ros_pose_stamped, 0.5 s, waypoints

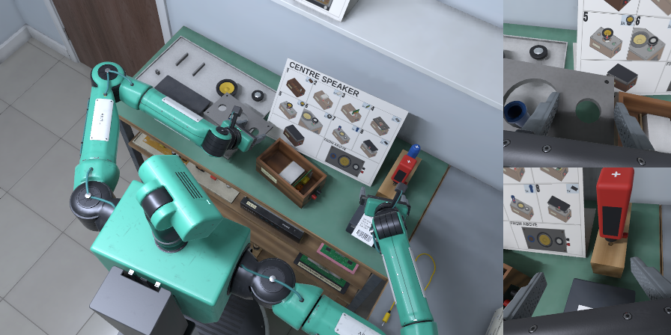R 496 -440 171, 75 14 -65, 19 -98 0, 110. L 565 16 142, 75 -23 -62, -30 -95 -1, 71. Base. Camera -238 -324 1506, 43 19 -88, 41 -91 1
right_pose: {position: {x: 0.4956, y: -0.4403, z: 0.1707}, orientation: {x: -0.904, y: -0.088, z: -0.418, w: 0.038}}
right_gripper: {position: 0.1100}
left_pose: {position: {x: 0.5646, y: 0.0158, z: 0.1416}, orientation: {x: 0.888, y: -0.139, z: 0.433, w: 0.063}}
left_gripper: {position: 0.0706}
base: {forward: 0.0000, left: 0.0000, turn_left: 0.000}

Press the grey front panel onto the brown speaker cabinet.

right_pose: {position: {x: 0.4955, y: -0.4410, z: 0.1710}, orientation: {x: -0.903, y: -0.088, z: -0.418, w: 0.038}}
left_pose: {position: {x: 0.4638, y: -0.1146, z: 0.1282}, orientation: {x: 0.884, y: -0.160, z: 0.433, w: 0.072}}
left_gripper: {position: 0.0606}
base: {forward: 0.0000, left: -0.0001, turn_left: 0.000}
